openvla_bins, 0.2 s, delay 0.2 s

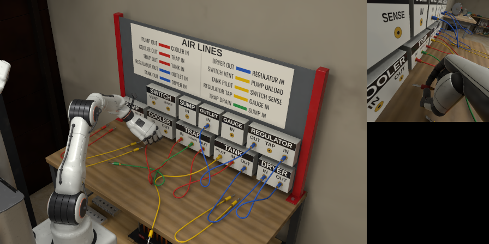R -151 91 2083, 24 58 78, 81 33 -49, 2, tips 25 46 154, 27 75 157, 9 64 89, -15 61 80, -31 59 73. Base. Camera 1251, 0 -85 -53

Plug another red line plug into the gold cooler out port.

130 127 131 130 130 129 0 128 128 128 128 128 128 128 128 128 128 128 128 128 128 128 128 128 128
